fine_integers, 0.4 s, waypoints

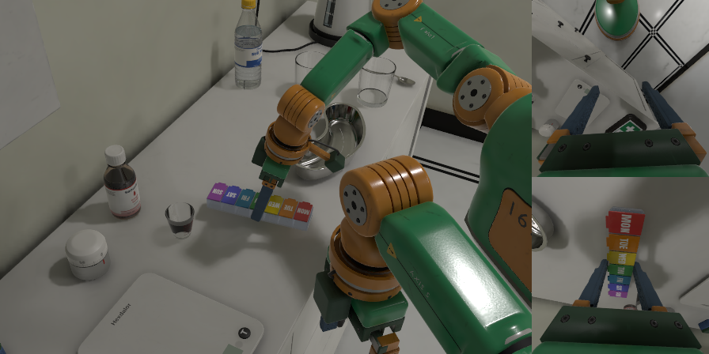R 289 -392 45, 16 -20 -97, 59 80 -6, 45. L 329 -3 197, 0 0 -100, 0 100 0, 80. Camera 514 243 699, -25 -71 -66, -95 32 3
28873,-39183,4456,8965,27728,-2051,4540,32868,-318,19655,12,-31397,-41,8000

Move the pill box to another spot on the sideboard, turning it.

32322,-31311,4286,15657,24913,-2674,4048,32959,-364,19620,9,-31405,-16,8000
